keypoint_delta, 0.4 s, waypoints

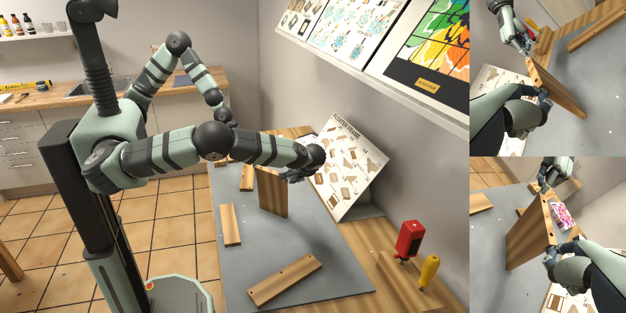R 161 606 766, 1 100 -1, -13 1 99, 0, tips 28 65 80, 23 90 104, 5 34 54, -8 32 50. L 1 609 928, -3 100 2, -86 -3 51, 0, tips 27 -66 79, 24 -90 104, 5 -34 53, -9 -32 49. Base. Camera 816, -3 53 85, 100 7 0

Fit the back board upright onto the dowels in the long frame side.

R507499520498499502497499502t501501500i512517487m500500500r500499500 L513495514507501498507500499t500500500i503477485m500500501r500500500 B500500500
